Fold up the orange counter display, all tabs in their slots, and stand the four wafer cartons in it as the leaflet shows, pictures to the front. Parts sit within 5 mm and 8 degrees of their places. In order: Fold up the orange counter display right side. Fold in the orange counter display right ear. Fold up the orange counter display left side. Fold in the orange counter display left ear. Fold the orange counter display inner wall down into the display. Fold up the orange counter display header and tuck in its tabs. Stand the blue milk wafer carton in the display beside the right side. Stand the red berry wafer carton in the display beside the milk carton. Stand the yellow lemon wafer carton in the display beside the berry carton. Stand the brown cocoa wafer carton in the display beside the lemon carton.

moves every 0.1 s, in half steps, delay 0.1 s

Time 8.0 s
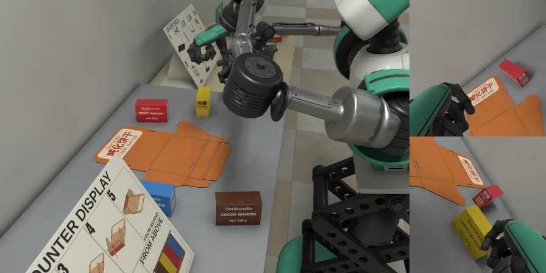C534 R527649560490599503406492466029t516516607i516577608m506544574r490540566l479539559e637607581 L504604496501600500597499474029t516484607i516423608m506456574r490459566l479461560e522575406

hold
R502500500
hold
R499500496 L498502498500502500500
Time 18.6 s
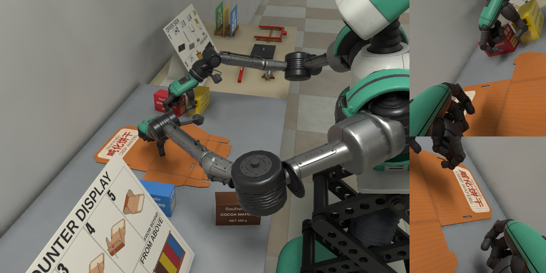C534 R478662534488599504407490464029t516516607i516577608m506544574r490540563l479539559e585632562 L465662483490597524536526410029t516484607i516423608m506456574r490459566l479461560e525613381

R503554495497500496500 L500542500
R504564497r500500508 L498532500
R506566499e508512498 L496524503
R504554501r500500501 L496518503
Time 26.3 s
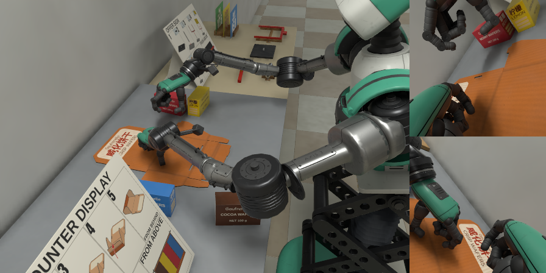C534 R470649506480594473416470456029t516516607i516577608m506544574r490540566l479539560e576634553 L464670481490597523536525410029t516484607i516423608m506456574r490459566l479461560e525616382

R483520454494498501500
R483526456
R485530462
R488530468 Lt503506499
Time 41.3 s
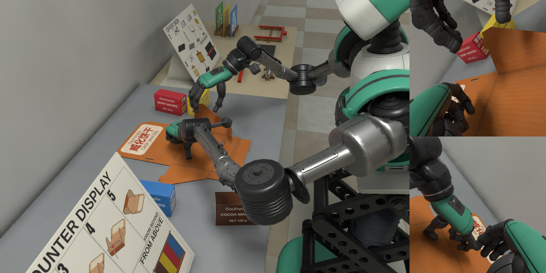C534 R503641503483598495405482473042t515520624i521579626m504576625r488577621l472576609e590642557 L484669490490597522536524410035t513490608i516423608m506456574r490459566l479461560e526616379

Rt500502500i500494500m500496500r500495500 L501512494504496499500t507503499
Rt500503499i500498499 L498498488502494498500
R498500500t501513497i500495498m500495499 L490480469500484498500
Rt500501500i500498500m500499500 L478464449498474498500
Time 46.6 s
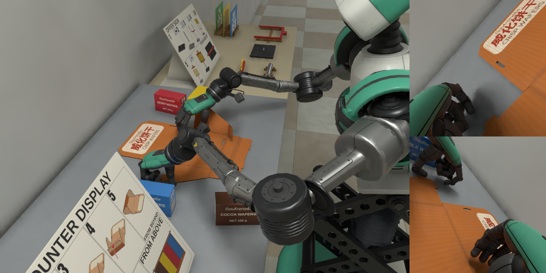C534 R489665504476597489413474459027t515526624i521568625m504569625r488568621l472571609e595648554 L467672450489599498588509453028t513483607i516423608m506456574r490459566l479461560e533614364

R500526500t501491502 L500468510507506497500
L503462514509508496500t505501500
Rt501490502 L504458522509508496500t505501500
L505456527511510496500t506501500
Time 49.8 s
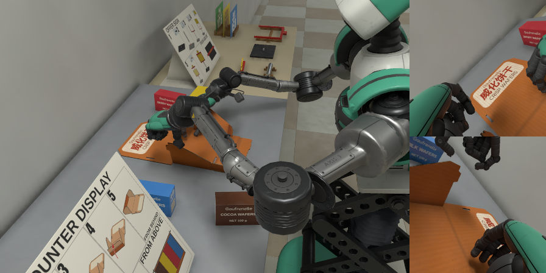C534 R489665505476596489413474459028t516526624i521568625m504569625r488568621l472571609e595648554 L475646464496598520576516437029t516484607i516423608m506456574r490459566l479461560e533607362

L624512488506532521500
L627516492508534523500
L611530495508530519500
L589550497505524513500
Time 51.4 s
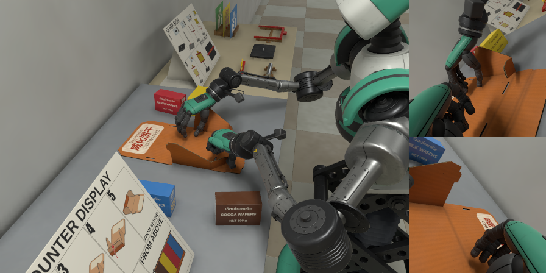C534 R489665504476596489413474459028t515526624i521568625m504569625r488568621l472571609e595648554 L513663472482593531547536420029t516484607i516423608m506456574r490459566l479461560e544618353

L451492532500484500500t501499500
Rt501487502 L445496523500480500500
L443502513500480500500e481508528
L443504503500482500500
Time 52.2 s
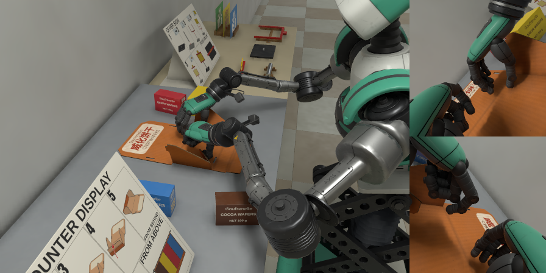C534 R489665504476596489413474459027t515526624i521568625m504569625r488568621l472571609e595648554 L494662479475593527564536432028t517483607i516423608m506456574r490459566l479461560e536623365

L554456508498516498500
L576452504493520495500
L595476498486518489500
L605510496482514481500e494488499
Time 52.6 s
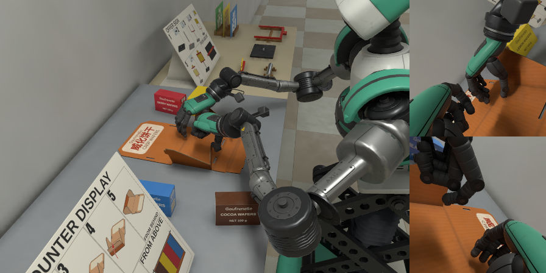C534 R489665505476596489413474459027t515526624i521568625m504569625r488568621l472571609e595648554 L504654479478594527558535426028t516483607i516423608m506456574r490459566l479461560e536619363

L597540498486502472500e498508509
L579554499494488467500e501524514
L557554501498480468500
L535542501501482475500
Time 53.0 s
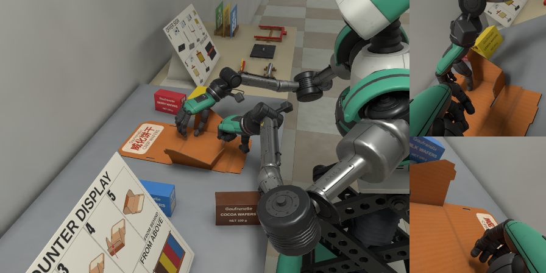C534 R489665505476596489413474459027t515526624i521568625m504569625r488568621l472571609e595648554 L525660478495598519561518423028t516483607i516423608m506456574r490459566l479461560e536621364

L515524503501490485500
L502510502501496494500
hold
Rt500486501
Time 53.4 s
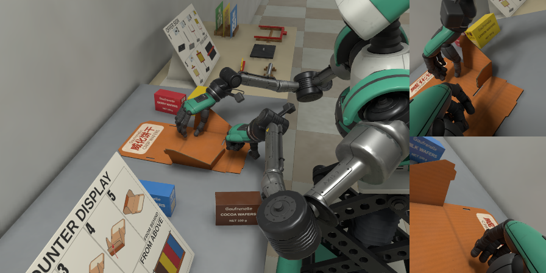C534 R489665505476596489413474459027t515526624i521568625m504569625r488568621l472571609e595648554 L530665478505598520569511429028t516483607i516423608m506456574r490459566l479461560e537624365

L496504501
L496520499
L494534499
L494534499
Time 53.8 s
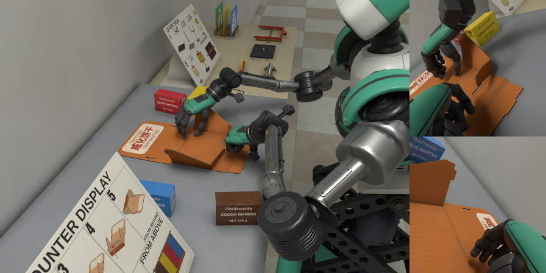C534 R489665504476596489413474459028t515526624i521568625m504569625r488568621l472571609e595648554 L530668478505598520569511429028t516483607i516423608m506456574r490459566l479461560e537625365

Rt500487502 L496524501
L498514500500498500500
hold
Lt500501500
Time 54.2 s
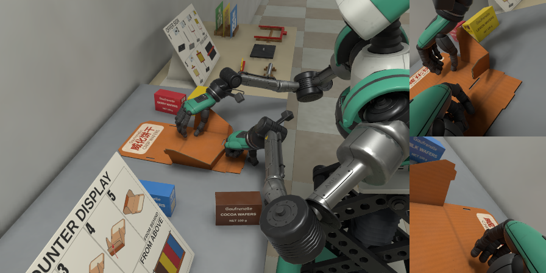C534 R489665504476596489413474459028t515526624i521568625m504569625r488568621l472571609e595648554 L530671478505598520570511429028t516483607i516423608m506456574r490459566l479461560e538627365

hold
L496508503
R500532500 L491506504
R500536500t501487502 L483504505t501502501
R500538500 L479504506
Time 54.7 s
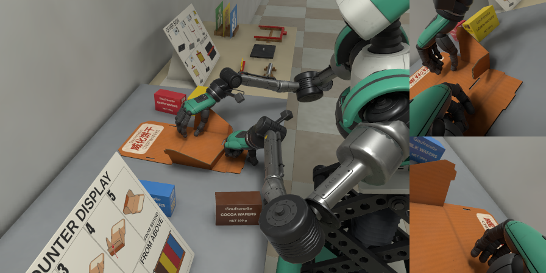C534 R489665504476596489413473459027t515526624i521568625m504569625r488568621l472571609e595648554 L529671478505598520570510429029t516483607i516423608m506456574r490459566l479461560e538627365

L479504506498500498500t499501500
L478504502490504490500
L478504500480506479500t498500500
L482498499477504478500t498499500
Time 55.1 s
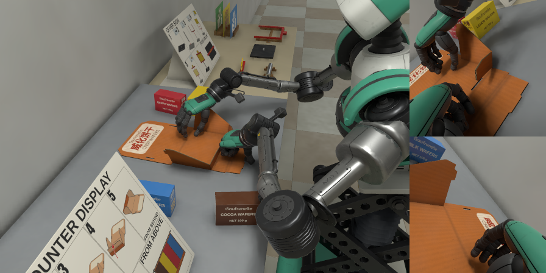C534 R489665505476596489413473459026t515527624i521568625m504569625r488568621l472571609e595648554 L526671478510598514569503428031t518485607i516423608m506456574r490459566l479461560e536626367

Rt501485502 L486494503480500479500e472478532
Rt501484502 L486492503475500476500t497497498
L485490505468500470500i499498501
L485488507465500466500
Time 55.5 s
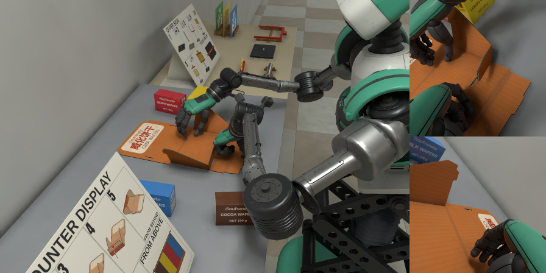C534 R489665505476596489413473459026t515528623i521568625m504569625r488568621l472571609e595648554 L525670478526596497567480429029t515484607i516423608m506456574r490459566l479461560e531622374

Rt502484502 L485488507465500466500t501500500
L483488505467500466500
Rt502483503 L479490506470500469500
L475492507477500478500
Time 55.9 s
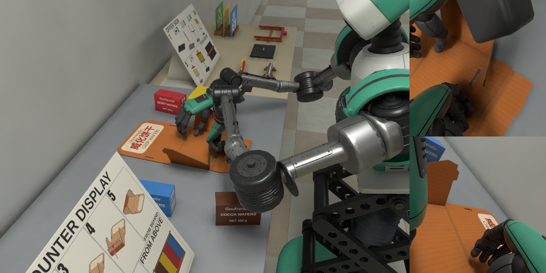C534 R489666505476596489413473459026t515528623i521568625m504569625r488568621l472571609e595648554 L523666478548584475558448438028t516483607i516423608m506456574r490459566l479461560e525618388

L475492507486500489500
L475494507i500498500
Rt501482502 L475494507i500500499
hold
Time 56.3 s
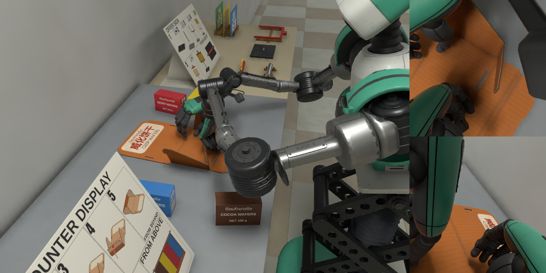C534 R489665505476596489413473459026t515527624i521568625m504569625r488568621l472571609e595648554 L519664479554578468554439442029t516483607i516422608m506456574r490459566l479461560e523616397

Li500501500
Rt501481502 L496502501500500498500
hold
hold
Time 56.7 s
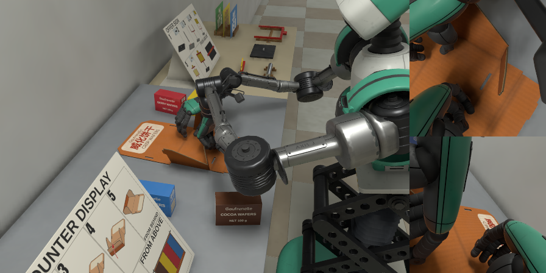C534 R489665505476596489413473459026t515527624i521568625m504569625r488568621l472571609e595648554 L518664479554578467554438442029t516483607i516423608m506456574r490459566l479461560e522616397

hold
hold
Rt501480502 L494504503
hold
Rt501480501
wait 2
Ll501500500
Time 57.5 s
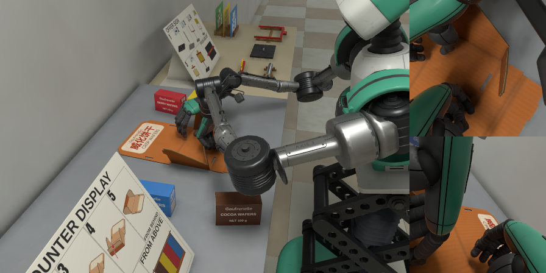C534 R489665504476596489413473459027t515526623i521568625m504569625r488568621l472571609e595648554 L518664480554578468554438443028t516483607i516423608m506456574r490459566l479461560e522616398

L500500500505500503500
L506496499510500508500
L513494495518500517500
Rt502481503 L523490492528500527500
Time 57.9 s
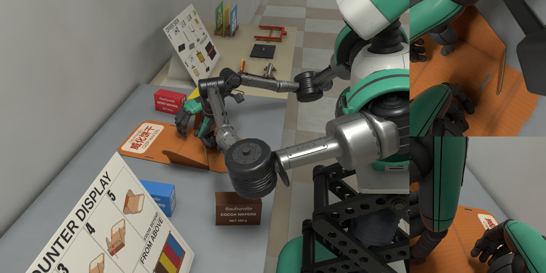C534 R489666505476596489413473459027t515526623i521568625m504569625r488568621l472571609e595648553 L519663480551581471556444440028t516483607i516423608m506456574r490459566l479461560e523616395

L530490488537500536500
L534494487542500541500e532508404
L532504488544500540500
L530512488542500537500
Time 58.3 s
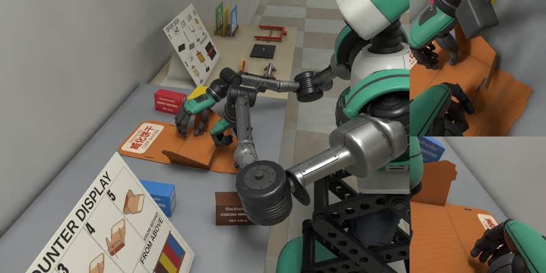C534 R489665505476596489413473459027t515527624i521568625m504569625r488568621l472571609e595648554 L525662478526596496567479429028t516483607i516423608m506456574r490459566l479461560e527618379

L525514491534502530500
L515514495525502522500
L506510499515500513500
Rt502480502 L500506500
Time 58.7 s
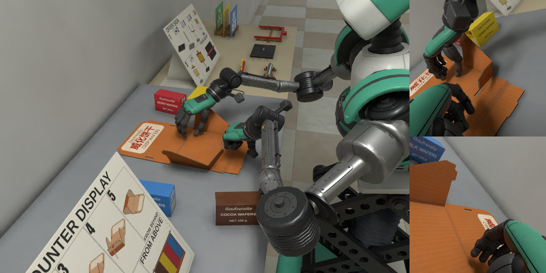C534 R489665505476596489413473459027t515527624i521568625m504569625r488568621l472571609e595648554 L529664477507598518568509427028t516483607i516423608m506456574r490459566l479461560e536622365

L498504500
hold
hold
L494514501
L492526502
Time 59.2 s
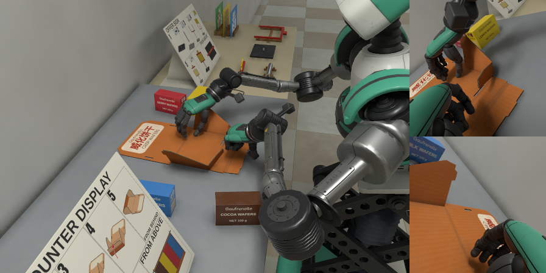C534 R489665505476596489413473459027t515527624i521568625m504569625r488568621l472571609e595648554 L529665477505598520568511427028t516483607i516423608m506456574r490459566l479461560e537623363

L494534501
L494532503
L494524503
L496516501
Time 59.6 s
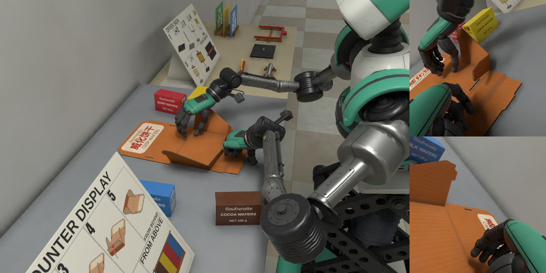C534 R489665505476596489413473459027t515527624i521568625m504569625r488568621l472571609e595648554 L529671477506598520568511427028t516483607i516423608m506456574r490459566l479461560e538625364

hold
hold
hold
Rt501479502 L491508504t500502501
L483508505
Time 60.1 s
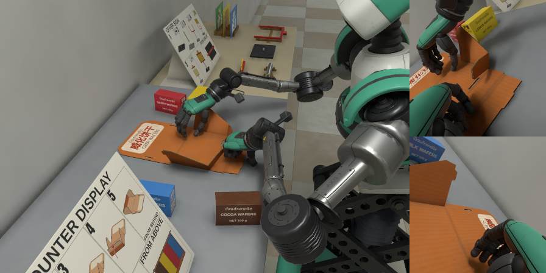C534 R489665505476596489413473459027t515527624i521568625m504569625r488568621l472571609e595648554 L529671477506598520568511427028t516483606i516423608m506456574r490459566l479461560e538625364

L479508506
R500538500t502479502 L479508506
L481508506t498500500
L484508503
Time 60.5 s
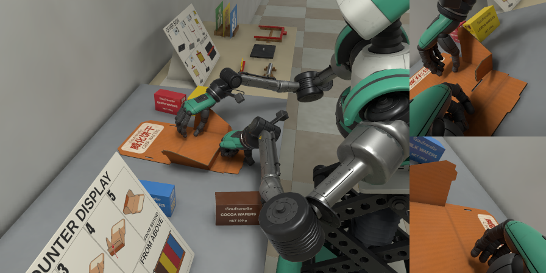C534 R489665504475596489413473459027t515527624i521568625m504569625r488568621l472571609e595648553 L526671478506598519568510427030t518485607i516423608m506456574r490459566l479461560e538625365

L486504503498498498500t497499500e493494503
L488498502t496498499
L488492502495500497500
L486488503495500495500
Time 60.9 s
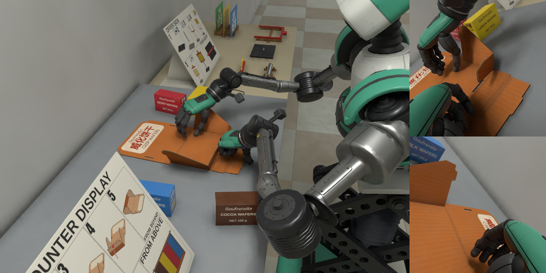C534 R489665505475596489413473459027t515527624i521568625m504569625r488568621l472571609e595648554 L526671478507598518569508428031t517486608i516423608m506456574r490459566l479461560e536624366

L485486505490500490500t496497499
L487486507489500488500t497496498
L489488504492500491500
hold
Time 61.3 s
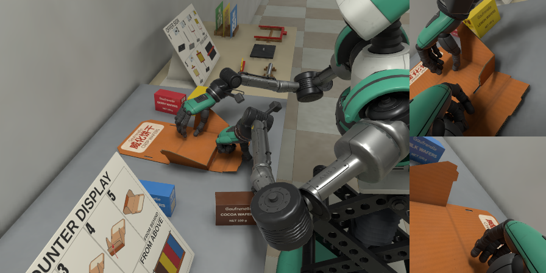C534 R489665504475596489413473459027t515527624i521568625m504569625r488568621l472571609e595648553 L525668478513598512569499427031t516485608i516423608m506456574r490459566l479461560e534622369

Lt498496497
Lt498496497
Rt502478502 L489500504498500498500
R502540500 L486502503486502489500t498496497
